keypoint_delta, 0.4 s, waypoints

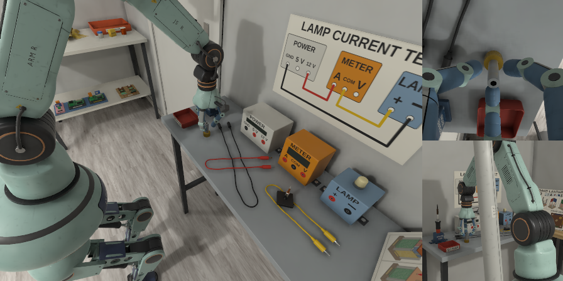R -9 464 590, 0 100 0, -99 0 -15, 27, tips 0 -22 147, 19 11 147, -19 11 146. Base. Camera 1317, 1 68 73, 100 -1 0

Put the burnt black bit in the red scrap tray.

R477363537553474550567499545t500500500i500500500m500500500
